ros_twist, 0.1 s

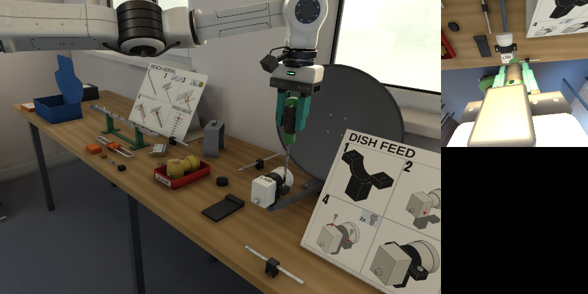R 796 -492 301, -1 0 -100, -3 -100 0, 33. Base. Camera 169 -772 526, 74 55 -39, 61 -79 2

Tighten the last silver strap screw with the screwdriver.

twist: {linear: {x: -0.002, y: 0.000, z: -0.010}, angular: {x: 0.00, y: 0.01, z: 2.25}}
gripper: {position: 0.000}
cmd_vel: {linear: {x: 0.000, y: 0.000}, angular: {z: 0.00}}
